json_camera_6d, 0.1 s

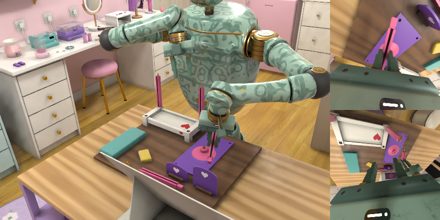R 67 -136 1183, 15 97 20, 95 -9 -30, 44. L 165 113 1074, -2 75 66, -97 -17 17, 15. Base. Camera 1501, -5 -87 -49
{"right": {"position": [0.067, -0.136, 1.183], "rotation": [0.277, -0.239, 0.931, 0.949, -0.087, -0.305], "gripper": 0.044}, "left": {"position": [0.165, 0.113, 1.074], "rotation": [-0.239, 0.637, -0.733, -0.971, -0.173, 0.167], "gripper": 0.015}, "base": [0.000, 0.000, 0.000]}

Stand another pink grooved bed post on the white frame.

{"right": {"position": [0.043, -0.143, 1.175], "rotation": [0.166, -0.147, 0.975, 0.968, -0.162, -0.190], "gripper": 0.044}, "left": {"position": [0.132, 0.084, 1.080], "rotation": [-0.122, 0.723, -0.680, -0.990, -0.137, 0.032], "gripper": 0.000}, "base": [0.000, 0.000, 0.000]}
